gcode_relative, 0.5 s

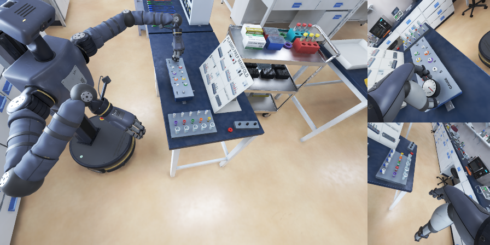R 484 -200 1034, 0 0 -100, 100 0 0, 96, tips 15 -12 123, 21 106 124, 4 106 125, -13 107 122, -28 104 102. L 537 480 889, -1 1 -100, -38 93 1, 52, tips 17 -13 125, 24 -79 125, 7 -79 125, -10 -42 56, -22 -41 51. Base. Camera 716 -493 1663, -2 51 -86, 98 19 9

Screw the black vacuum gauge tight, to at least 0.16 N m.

T2 G91 G1 X0.2 Y-0.9 Z0.3 A-0.1 B-0.1 C51.2 S54.9
T2 M100 (thumb) -1.1 -1.4 0.0
T2 M100 (index) -1.0 -0.8 0.0
T2 M100 (ring) 0.2 2.0 5.6
T2 M100 (little) 0.2 0.8 4.7
